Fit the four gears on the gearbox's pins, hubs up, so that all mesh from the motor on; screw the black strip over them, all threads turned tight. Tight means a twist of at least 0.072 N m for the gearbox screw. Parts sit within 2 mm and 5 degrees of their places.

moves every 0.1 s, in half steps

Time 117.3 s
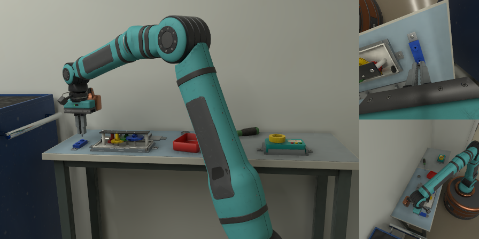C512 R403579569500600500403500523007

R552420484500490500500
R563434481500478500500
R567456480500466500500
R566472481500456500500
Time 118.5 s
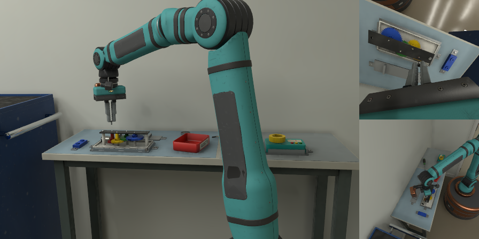C512 R436567560499600500410499456007

R587496473500448500500
R584498475500448500500
R579500476500448500500
R574500477501448498500
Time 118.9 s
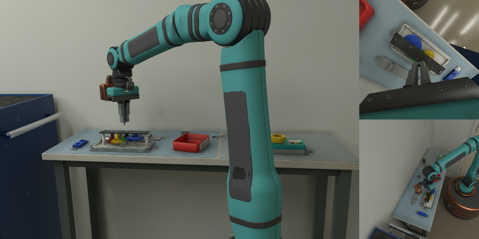C512 R449567556499600500426499432007

R568500479501450498500
R561500481500450500500
R556500482500454500500
R553502484500460500500
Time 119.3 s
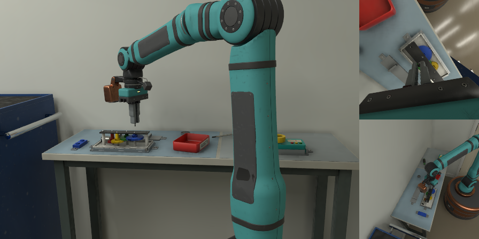C512 R458567553499600500447500415007

R557506481500472500500
R559510482
R551516484
R533516490
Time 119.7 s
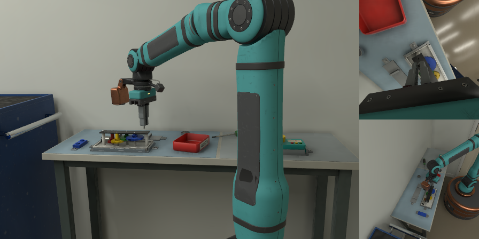C512 R467569551499600500455499411007

R517512494
R507506496
hold
hold
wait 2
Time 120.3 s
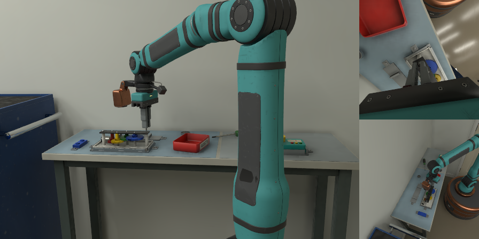C512 R468571550500600500455500411007

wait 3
R500500500
R500502500
R500504500
R502504499
R501504497
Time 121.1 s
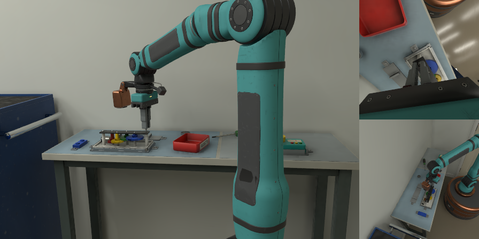C512 R468572551500600500455500411007

R501504497
R501506497
R502506499
R502506499
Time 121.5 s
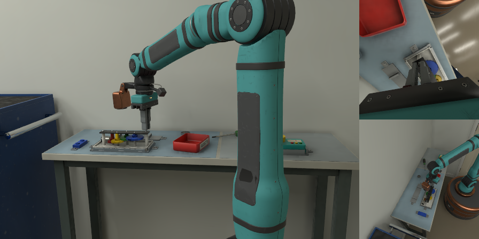C512 R467573551500600500455500411007

R502506499
R501504497
R501504497
hold
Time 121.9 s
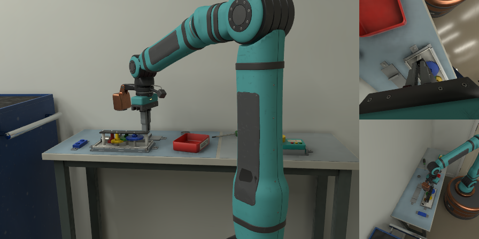C512 R467574551500600500455500411007

hold
R502498499500542500500
R502498499500584500500
R504498498500620500500
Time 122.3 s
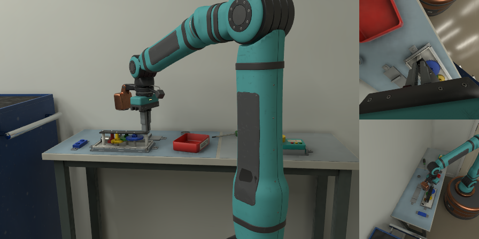C512 R467574551500600500441499419007

R503498498502634499500
R503498497501638499500
R501498498499640497500
R501498498500640500500
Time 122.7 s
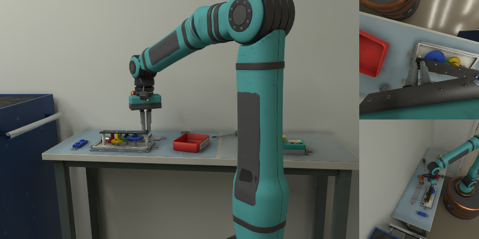C512 R468574551500600500402500480007

R500498498500640500500
R502498498500640500500
R502498498500640500500
R501498497500640500500
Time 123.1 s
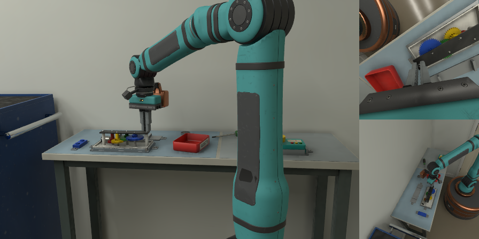C512 R468574551500600500416500554007

R501498497499640498500
R501498499499640499500
R501498498498640499500
R501498498500640500500
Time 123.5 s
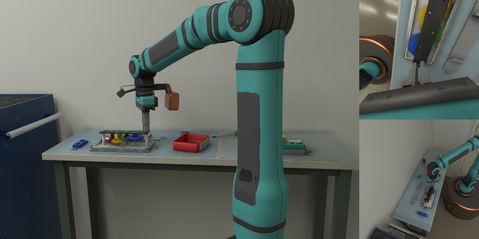C512 R468574551500600500477500597007

R500498498500640500500
R502498498500640500500
R502498498500634500500
R501498497500598500500
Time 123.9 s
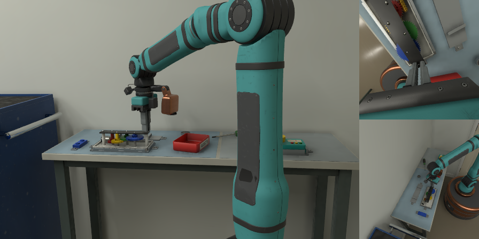C512 R468574551500600500550500586007

hold
hold
hold
hold
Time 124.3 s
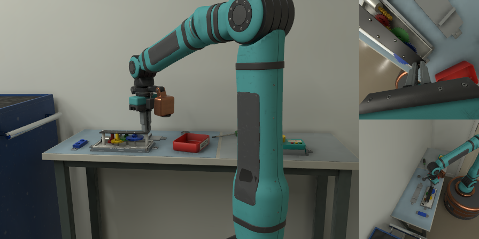C512 R467574551500600500570500572007

hold
R501498499500502500510
R501498499500502500507
hold
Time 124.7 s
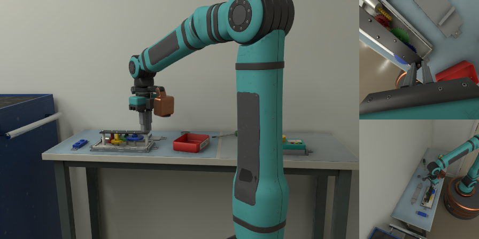C512 R467574551500600500570500571014

hold
R503498497500476500500
R503498497500434500500
R501498499500394500500
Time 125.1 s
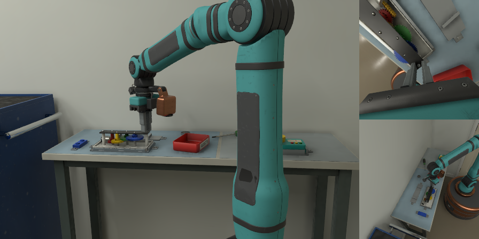C512 R468575551500600500556500583014

R502498499500370500500
R501498497501360502500
R501498497501358502500
R502498498500356502500
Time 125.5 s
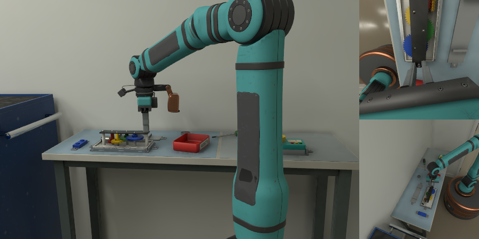C512 R468575551500600500484500599014

R502498498500356500500
R502498499500356500500
R501498498500356500500
R501496498502356501500
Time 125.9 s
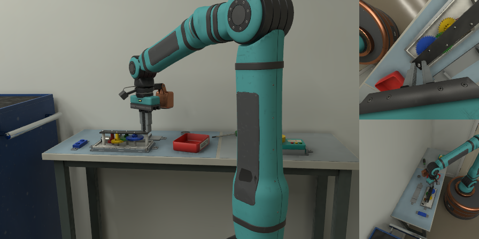C512 R468575551500600499419501558014

R502498499501356502500
R502498496501358502500
R501498497500358500500
R502498498500358500500
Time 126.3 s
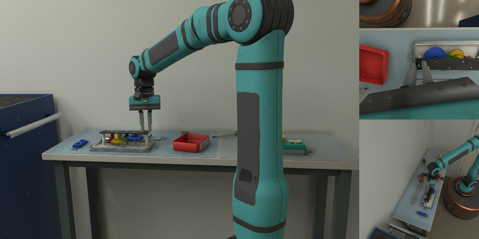C512 R468575551500600500401500484014

R502498498500356500500
R502498499499356502500
R501498498499356502500
R501498498500356503500
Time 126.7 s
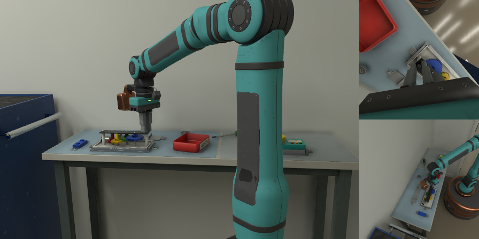C512 R468575551500600500442500419014

R502498499501356502500
R502498499501356502500
R502498499500358500500
R502498498500358500500
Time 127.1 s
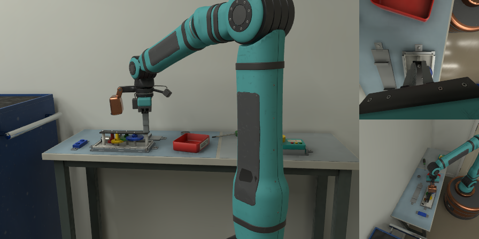C512 R468575551500600500516500401014

R502498498500358500500
R501496498500356500500
R501498498500356500500
R501498498500356500500
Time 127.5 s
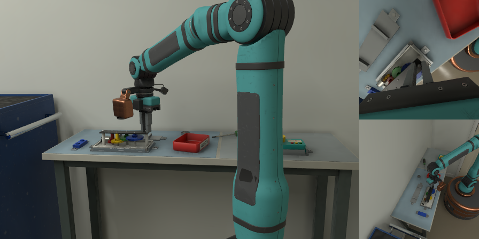C512 R467575551500600500581500442014

R502498499500356500500
R502498499500356500500
R501498497500356500500
R502498498500380500500
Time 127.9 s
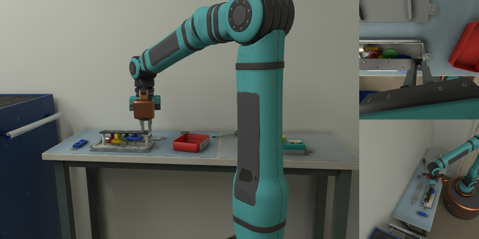C512 R467575551499600500599501516014

R502498498500422500500
hold
hold
hold
